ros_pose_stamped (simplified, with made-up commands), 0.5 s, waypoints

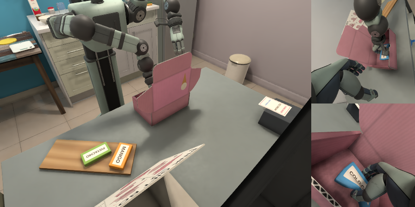R 573 3 837, -1 1 -100, 100 -1 -1, 46, tips 12 10 104, 17 69 106, 4 69 105, -11 68 102. L 494 161 1020, 12 14 -98, -80 60 -1, 60, tips 12 -3 104, 18 -76 105, 4 -76 105, -11 -76 102. Base. Camera 1056 -390 1379, -61 45 -65, 61 79 -3
right_pose: {position: {x: 0.5729, y: 0.0035, z: 0.8372}, orientation: {x: -0.709, y: -0.705, z: 0.002, w: 0.006}}
right_gripper: {position: 0.0460}
right_thumb: {thumb_x: 0.0123, thumb_y: 0.0101, thumb_z: 0.1044}
right_index: {index_x: 0.0172, index_y: 0.0689, index_z: 0.1057}
right_middle: {middle_x: 0.0039, middle_y: 0.0687, middle_z: 0.1054}
right_ring: {ring_x: -0.0108, ring_y: 0.0676, ring_z: 0.1019}
left_pose: {position: {x: 0.4942, y: 0.1615, z: 1.0203}, orientation: {x: -0.448, y: 0.889, z: 0.038, w: 0.086}}
left_gripper: {position: 0.0599}
left_thumb: {thumb_x: 0.0122, thumb_y: -0.0030, thumb_z: 0.1043}
left_index: {index_x: 0.0177, index_y: -0.0755, index_z: 0.1054}
left_middle: {middle_x: 0.0036, middle_y: -0.0756, middle_z: 0.1054}
left_ring: {ring_x: -0.0106, ring_y: -0.0763, ring_z: 0.1020}
base: {forward: 0.0000, left: 0.0000, turn_left: 0.000}

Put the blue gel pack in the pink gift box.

right_pose: {position: {x: 0.5730, y: 0.0035, z: 0.8376}, orientation: {x: -0.709, y: -0.705, z: 0.002, w: 0.006}}
right_gripper: {position: 0.0573}
right_thumb: {thumb_x: 0.0124, thumb_y: 0.0038, thumb_z: 0.1044}
right_index: {index_x: 0.0172, index_y: 0.0738, index_z: 0.1055}
right_middle: {middle_x: 0.0029, middle_y: 0.0731, middle_z: 0.1056}
right_ring: {ring_x: -0.0108, ring_y: 0.0742, ring_z: 0.1019}
left_pose: {position: {x: 0.4942, y: 0.1613, z: 1.0203}, orientation: {x: -0.448, y: 0.889, z: 0.038, w: 0.086}}
left_gripper: {position: 0.0603}
left_thumb: {thumb_x: 0.0123, thumb_y: -0.0028, thumb_z: 0.1043}
left_index: {index_x: 0.0177, index_y: -0.0752, index_z: 0.1054}
left_middle: {middle_x: 0.0036, middle_y: -0.0759, middle_z: 0.1054}
left_ring: {ring_x: -0.0106, ring_y: -0.0765, ring_z: 0.1020}
base: {forward: 0.0000, left: 0.0001, turn_left: 0.000}
